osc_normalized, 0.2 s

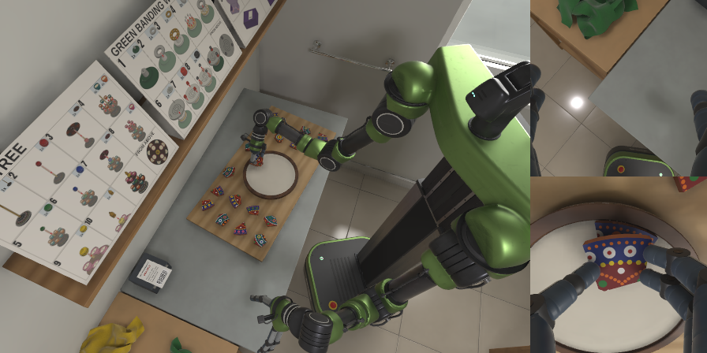R 480 -496 75, -1 -1 -100, -56 -83 1, 36, tips 0 -25 146, 12 30 147, -12 26 147. L 575 259 316, 57 4 -82, 7 -100 0, 126, tips 0 75 145, 12 -74 147, -12 -74 147. Base. Camera 579 374 1357, -8 -51 -86, -99 15 0

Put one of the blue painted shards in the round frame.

[0.096, 0.117, -0.005, 0.005, -0.003, 0.170, 0.66, 0.000, 0.000, 0.000, 0.000, 0.000, 0.000, 0.000, 0.000, 0.000, 0.001, 0.002, -0.001, 0.000, 0.000, 0.000, -1.00, 0.000, 0.000, 0.000, 0.000, 0.000, 0.000, 0.000, 0.000, 0.000, 0.000, 0.000, 0.000]
